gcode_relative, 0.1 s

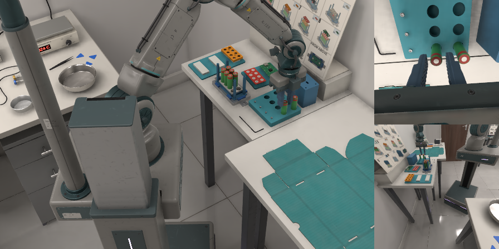R 296 -467 875, 0 0 -100, 51 -86 0, 28. Base. Camera -835 -232 1899, 71 6 -70, 2 -100 -6

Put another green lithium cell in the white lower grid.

G91 G1 X0.1 Y0.0 Z-0.4
